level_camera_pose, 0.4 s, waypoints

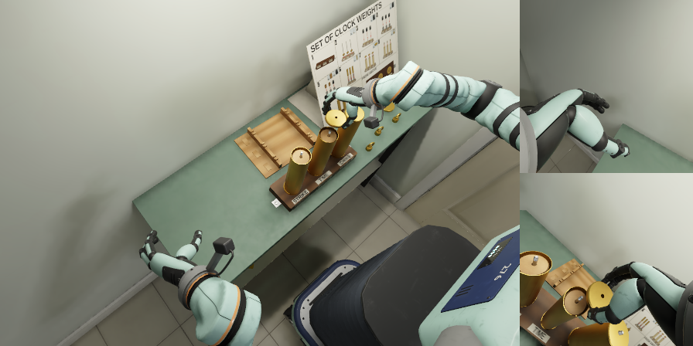R 203 599 464, -7 100 -4, -65 -2 76, 45, tips 13 11 105, 20 69 105, 6 69 105. L -142 544 146, -7 64 76, 100 0 9, 66, tips 13 0 105, 20 -79 106, 5 -79 105. Base. Camera 866, 2 89 46, 100 -2 0
R551650366493600496435498576045t500500500i500500500m500500500 L465636287493564576600500509066t500500500i500500500m500500500 B500500500

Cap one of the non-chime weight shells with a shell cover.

R548652361493600497435498576030t502528493i499486498m500486497
